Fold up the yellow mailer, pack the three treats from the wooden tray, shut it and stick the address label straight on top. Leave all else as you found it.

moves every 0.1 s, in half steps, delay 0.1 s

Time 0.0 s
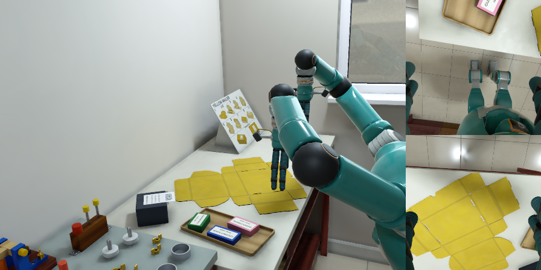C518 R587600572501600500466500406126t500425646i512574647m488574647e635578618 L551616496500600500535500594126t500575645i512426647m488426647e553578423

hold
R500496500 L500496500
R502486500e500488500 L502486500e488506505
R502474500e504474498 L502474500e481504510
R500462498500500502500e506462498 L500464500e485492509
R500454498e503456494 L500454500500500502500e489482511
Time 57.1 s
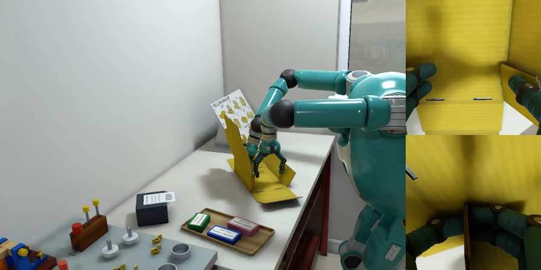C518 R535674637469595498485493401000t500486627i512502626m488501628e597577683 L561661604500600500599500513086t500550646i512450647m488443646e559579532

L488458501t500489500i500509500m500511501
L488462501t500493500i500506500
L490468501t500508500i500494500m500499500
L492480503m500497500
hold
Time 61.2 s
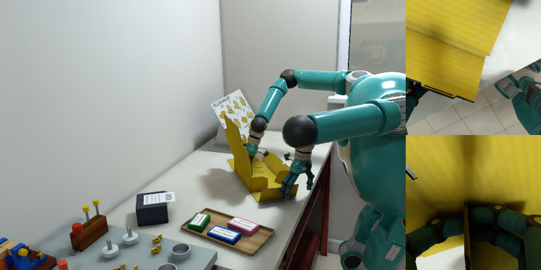C518 R535674637469595498485492401000t500486627i512502626m488501628e597577683 L581665564493599511586501552106t500562646i512438646m488440647e561582490

hold
hold
hold
L496492526494496497500
L496484550487490493500i500502501
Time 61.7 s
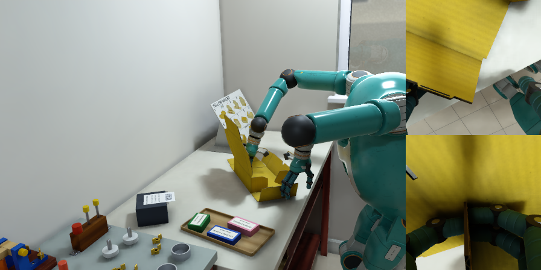C518 R535674637469595498485493401000t500486627i512502626m488501628e597577683 L581664565493599510585500552106t500562646i512438646m488440647e561582492

L497478560480484500500
L499476556475480508500
L501476556475476514500
L497478556477476518500i500505501e504478618
L488482551481484518500
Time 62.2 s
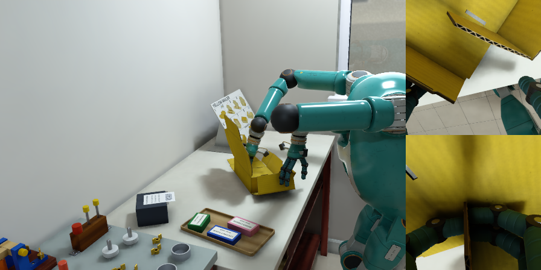C518 R535674637469595498485493401000t500486627i512502626m488501628e597577683 L581658578488599490574516565107t500562646i512436646m488440647e557579517

L475484542485494515500i500507501
L462490525491504511500
L451492512495512506500i500505500
L451496512494518504500
L453496518495522506500t500499500
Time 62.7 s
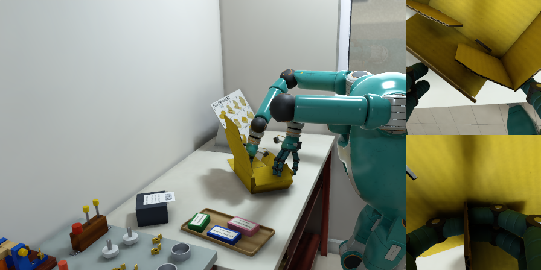C518 R535674637469595498485493401000t500486627i512502626m488501628e597577683 L573654585477595480571531563105t500563646i512441647m488440647e559574532

L462500525497528506500
L470502529498534502500i500501500
L474504530500538496500t500498500i500500501
L476506530499538490500i500499500e500496500
L478510528498534480500
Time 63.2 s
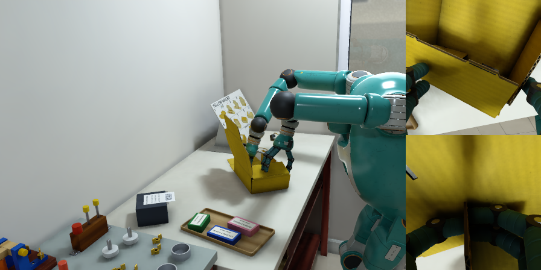C518 R535674637469595498485493401000t500486627i512502626m488501628e597577683 L565654592471594485586533539105t500563645i512441647m488440647e560573534

L478516526498532472500t500497500i500499500
L480522522499528464500
L481524518498524456500t500497501
L485526511496520452500
L490524501496518450500t500496501
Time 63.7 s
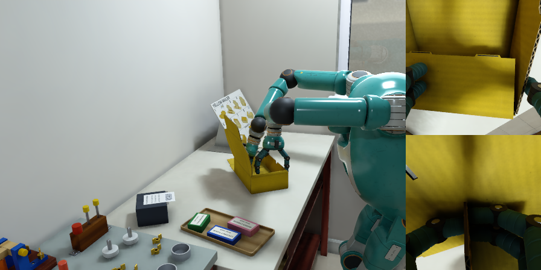C518 R535674637469595498485493401000t500486627i512502626m488501628e597577683 L562657598496599488599506514109t500564645i512440647m488436646e559577534

L495518492498516450500t500495501i500499500m500504501
L499510484500514454500t500495501m500505501
L499506486501508470500t500495501m500506501
L497506492501502486500t500494501
Lm500506501
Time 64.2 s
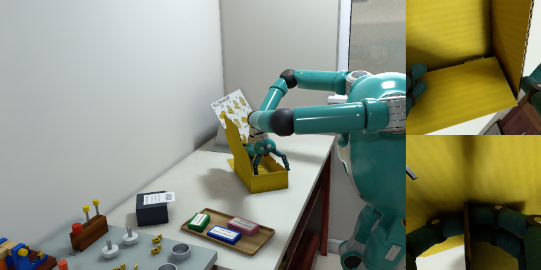C518 R535674637469595498485493401000t500486627i512502626m488501628e597577683 L563659597527595486596473502108t500563645i512439647m488437646e559587534

Lm500506501
Rt500510496i500493499m500493497 Lt500494501m500507501
R508540505t500504499i500497500m500497499 Lm500507502
R508538505t500499500i500501500m500501500 Lt500494501
Rt500498500i500502500m500502500
R510534505t500496501i500503501m500503500
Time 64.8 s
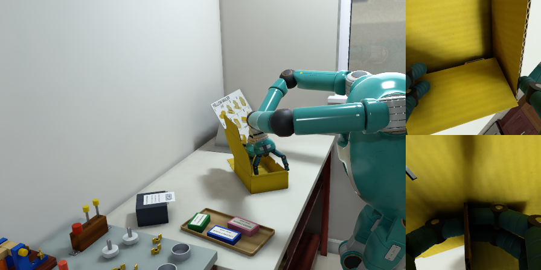C518 R535675637469595498485493401000t500486625i512502624m488502629e597577683 L563659597527595486596473502103t500561646i512439647m488441647e559587533

Rt500495503i500504503m500504500
R510530505t500490505i500514507m500515501 Lm500502500
Rt500490506i500518508
Rt500488507i500520509m500510501 Lt500497501
Rt500488508i500520509m500504501 Lm500501500
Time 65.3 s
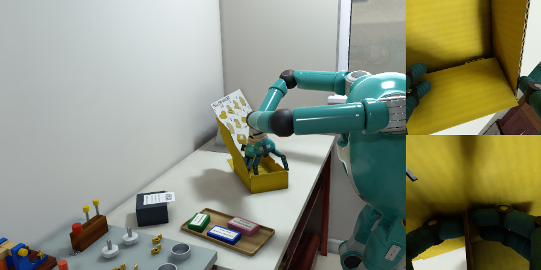C518 R535675637469595498485493401011t500484623i512508623m488515629e597578683 L563659597528595486596472502103t500560646i512439647m488441647e559587533

Rt500488509i500519510
Rt500487509i500518510m500501501 Lt500498500m500501500
Rt500486509i500517510 Lm500499500
Rt500485509i500517511
Rt500497506i500510507 Lt500499500
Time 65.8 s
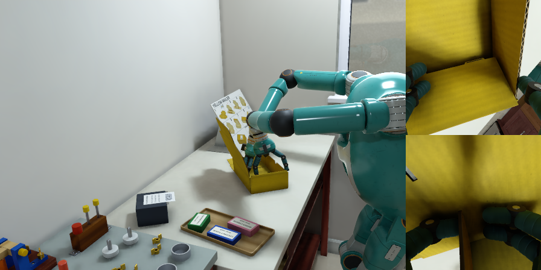C518 R535675637469595497485492401020t500481625i512517626m488518631e597577683 L563659597528595486596472502103t500560646i512439647m488441647e559587533

Rt500501503i500504504m500498499
Rt500505501i500501503m500496498 Lm500499500
Rt500506500i500497502m500494497 L498504496500500496500t500499500
L500500494499504486500t500500499m500498500
L499498490498508476500t500501500
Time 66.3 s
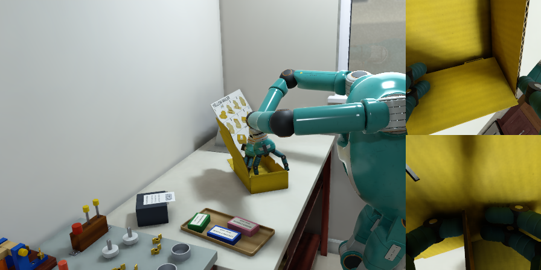C518 R535675637469595497485492401014t500485625i512519625m488513628e597577683 L563659596529594485596470501103t500561646i512439647m488440647e559587533

R508534505m500499500 L499498486498508476500
Rt500500503i500498504 L497498482498508480500
Ri500499504m500501501 L490500479497508484500
Rt500499503 L484502475497504490500
Rt500498504i500500505m500502502 L478504474498494496500
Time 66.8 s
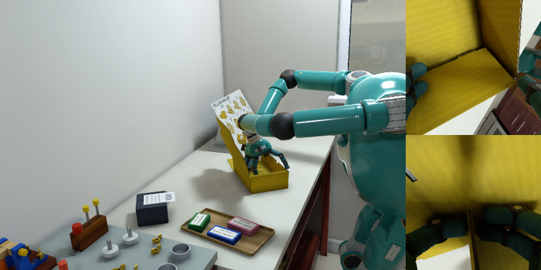C518 R535675637469595497485492402012t500487624i512518625m488512628e597578683 L562657593543588482589455493105t500561646i512439647m488438647e560590534

Rt500497504 L475504470496486500500m500501500e494492474
Rt500496504i500501505m500502501 L482504475494488502500
L488504479
hold
Rt500496505 Lm500499500
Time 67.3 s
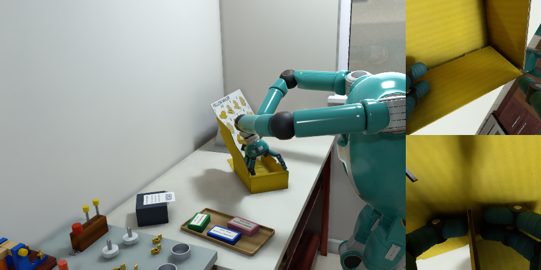C518 R535675637469595497485491402013t500487624i512518625m488514630e597578683 L559657591543589484589455494105t500562646i512439647m488440647e559589532

Rm500501501 L493508483492492499500
L493518487491496491500
L493526489491500483500m500498500
Rt500495505 L497518486491494489500
R508536505 L499502482494486500500
L498496480
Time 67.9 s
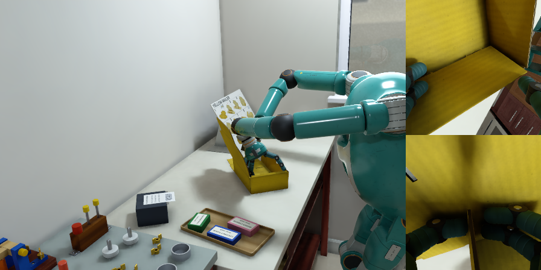C518 R535675637469595497485492402013t500487624i512518625m488515631e597578683 L559659591548586482586450493106t500562646i512439647m488438646e560592535

R508534505
Rt500496505 L495502486m500505501
R509534507 Lm500507501
Lm500508501
Lm500508501
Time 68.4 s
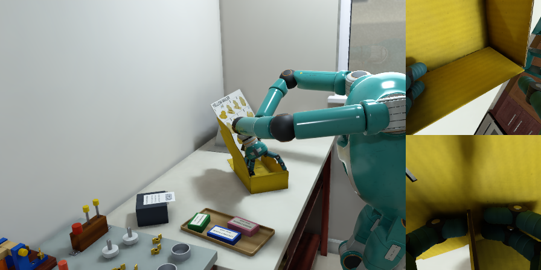C518 R535675637469595497485492402013t500486624i512518625m488515631e597578683 L559658590548586484587451495107t500562646i512439647m488434646e560591532

Lm500509502
Lm500509502
Lm500510502
L495506492495494508500m500511502
L494512495495494516500m500512502
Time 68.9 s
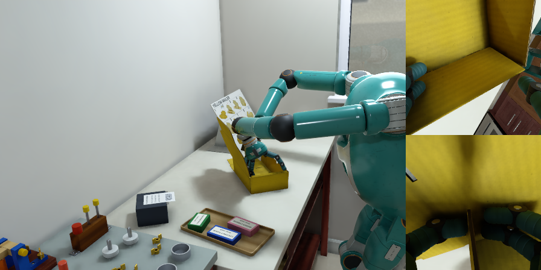C518 R535675637469595497485492402013t500486624i512518625m488515631e597578683 L559658590548586484587451495107t500562646i512439647m488435646e560591532

L496514494495494516500
L496516494495494510500m500509501
L498520494m500507501
L498522494496494504500
R509536507 L500524494497492506500t500494502m500504501
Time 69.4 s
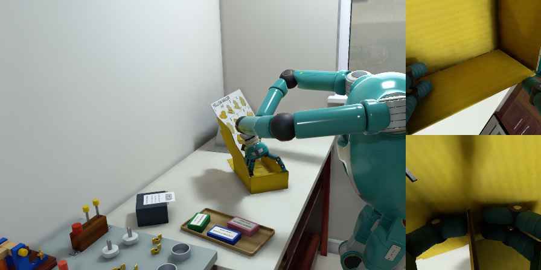C518 R535675637469595497485492401013t500486625i512518625m488515631e597578683 L558660590540590484591459496108t500566644i512439647m488443647e559590531

L500526494t500492502m500502501
L502528496495490506500t500490503m500501501
L502532496495490506500t500488503m500499501
L500530496497490506500t500485504
Lt500483504m500498500
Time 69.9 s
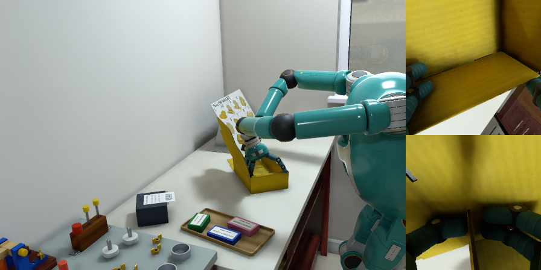C518 R535675637469595497485492401013t500486624i512518625m488515631e597578683 L558661589539591485592461497112t500571643i512439647m488444647e559590530

L500528496495490508500t500481504m500498500
Lt500479505m500497500
Lt500477505m500497500
R509534507 Lt500476505m500496500
Lt500475505
L498532496495486510500t500474505m500496500
L496536496495482512500t500473504
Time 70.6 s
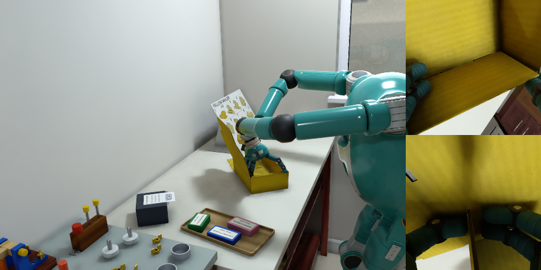C518 R535675637469595497485492401013t500486625i512518625m488515631e597578683 L558661589540591485591459497112t500569644i512439647m488441647e559591530

L496538496t500471504m500496499
L496538496493486513500t500470504
R509536507 Lt500468504m500496499
Lt500467504
Lt500466504m500496500
Lt500465504
Lt500464504
Lt500464503
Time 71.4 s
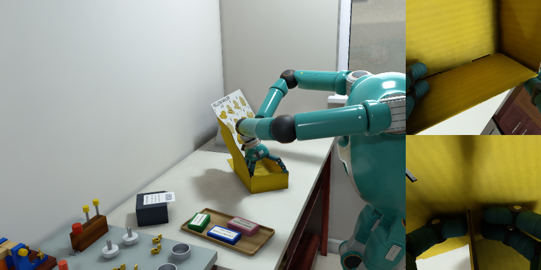C518 R535675637469595497485492401013t500486625i512518625m488515631e597578683 L559661589541590487591459498111t500567644i512439647m488439647e559591529

Lt500464503
Lt500464503
Lt500463503
L492542497
L492544497493486513500t500464502
hold
L494542497491486513500
Lm500499500
hold
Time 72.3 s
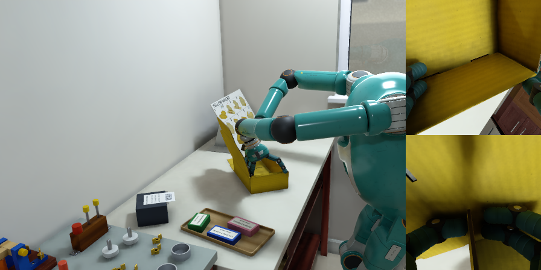C518 R535675637469595497485492401013t500486625i512518625m488515631e597578683 L559661589542590486590457498110t500566644i512439647m488437646e559591529

Lm500501500
hold
Lm500502500
Lm500502501
Lm500503501
Lm500503502
R509538507 Lm500503502
hold
Lm500504502
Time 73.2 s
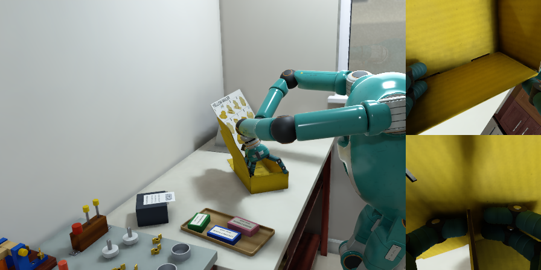C518 R535675637469595497485492401013t500486625i512518625m488515631e597578683 L559661589541590486591458496110t500565644i512439647m488437646e559591529

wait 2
L494536499492486505500m500504501
L494532497492492499500m500505501
L496524496492496495500t500465502
L496516496492496495500
L496508496493492493500m500508502
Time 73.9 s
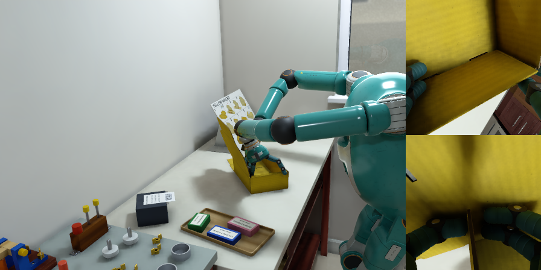C518 R535675637469595497485492401013t500486625i512518625m488515631e597578683 L559662588545588483588454493103t500558646i512439647m488436646e560593531

L496502496493490491500t500478500m500510503
L494496497493486491500t500484499m500512503
L494490497492482495500t500489499m500514503
L492488497492470501500t500494499m500516504
L490490497492458503500t500497499m500518504e494486472
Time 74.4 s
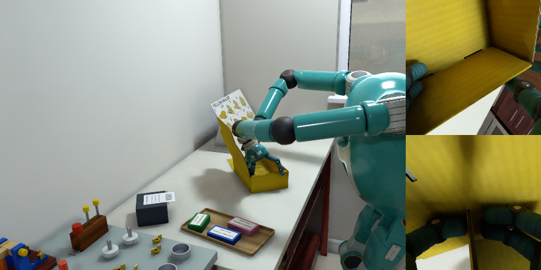C518 R535675637469595497485492402013t500486625i512518625m488515631e597578683 L560660588549585482586449492093t500545648i512439647m488432645e560593532

L490496495490460503500t500500499m500519504
L485498491486466501500t500501499m500519503
Lt500502499m500518502
R507542507m500500499 Lt500503499m500518502
R507540507t500497504 Lt500504499
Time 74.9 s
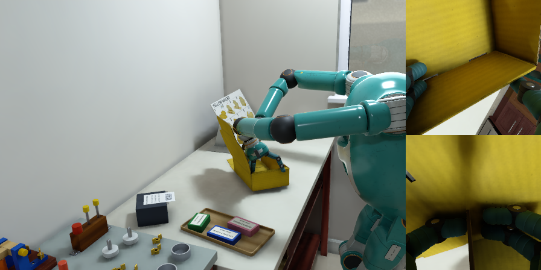C518 R536674637469595496485491401014t500486625i512517624m488515631e597577684 L560658589547587489588452496097t500552647i512439647m488437646e559591528

L494504497482472503500t500504499m500517502
R504538506 L498508504483472509500t500505498
Rt500498504i500502506m500499500 L498510504485472511500t500505498
L494512502487474509500t500503499m500511500
L492514501487476507500m500508500
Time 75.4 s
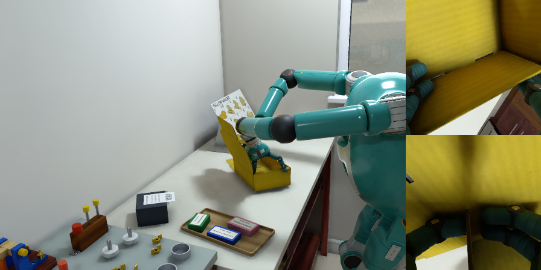C518 R536674637469595497485492401013t500486625i512516624m488515630e597577683 L560659590543590489590457498101t500561645i512439647m488445648e559590527

Rt500497504 L492516501487476507500m500506499
Ri500503506m500501500 L492518501487476507500t500500501m500504499
R502536506 L492520501485474507500m500502498
Ri500504506 L490520501485472509500m500500498
L488520501485470509500t500498502m500498497
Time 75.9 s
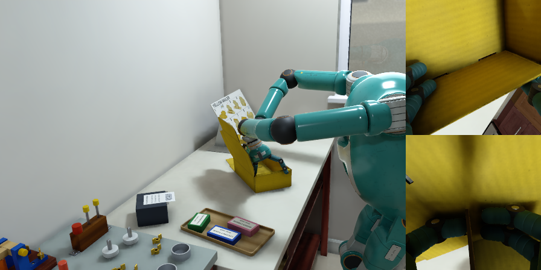C518 R536675637469595497485492401013t500486625i512516625m488515630e597578683 L561662590540591490591459498103t500564644i512439647m488448649e559591527

Rt500496505 Lt500497502m500497497
R502536506 Lt500495502m500495496
Lt500494502m500493496
Lt500493502m500492496
Lm500490496
Lt500492503m500489496
Lm500488495
L486512499484480503500t500491503m500487495
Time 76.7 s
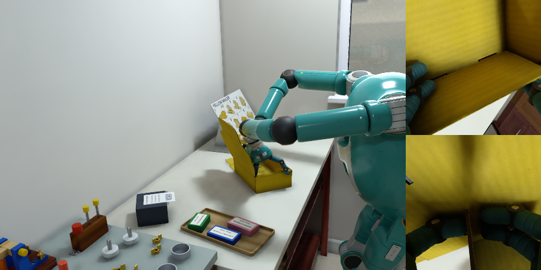C518 R536675637469595497485492401013t500486625i512516625m488515630e597578683 L561663590540591490592460499105t500565645i512439647m488446648e559591526

L490508499486488499500m500486495
L492506499486494497500m500486495
L492500499488498495500t500493501m500486495
L494496500491498493500m500487496
L496490500493496491500
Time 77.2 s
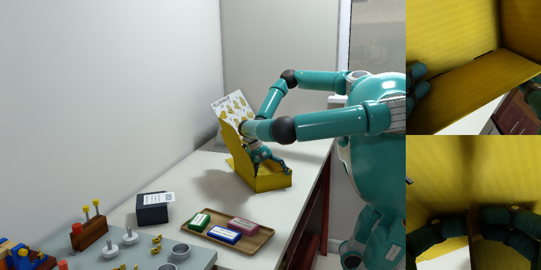C518 R536675637469595497485492401013t500486625i512516625m488515630e597578683 L562662589543589485590456497103t500560647i512439647m488440645e559592529

L496486504495494488500t500498500m500492498
L494486504495492490500t500500499m500495499
L492490505498484494500t500502499m500499500
L493494507498478500500t500504499m500502501
L494500504498482500500t500505499m500504502
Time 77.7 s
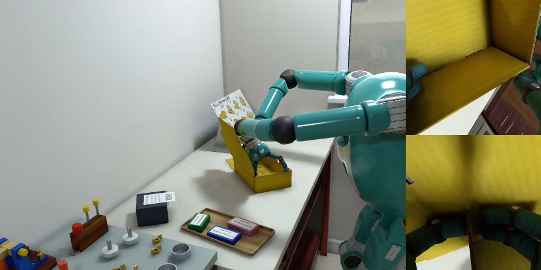C518 R536675637469595497485492401013t500486625i512516625m488515630e597578683 L562659590551585485586449502105t500557646i512439647m488430643e560593531

Lm500506502
L496502498m500508503
Lm500509503
L498504498498498500500m500510503
L498508498498498504500m500511503
